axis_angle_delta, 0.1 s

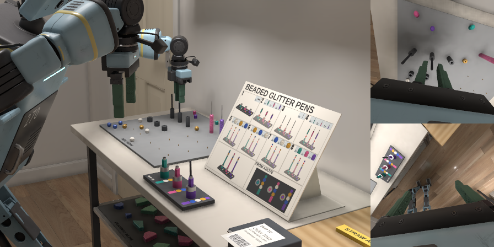R 424 -288 1134, 0 0 -100, 0 -100 0, 110. L 429 641 905, 0 0 -100, 58 -82 0, 24. Base. Camera 688 -1443 1454, -11 95 -30, 99 11 0

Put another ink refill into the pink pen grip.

right position: 0.0 0.0 0.0
left position: 0.0 0.0 -1.3; rotation: -0.31 -0.95 0.02 0.1
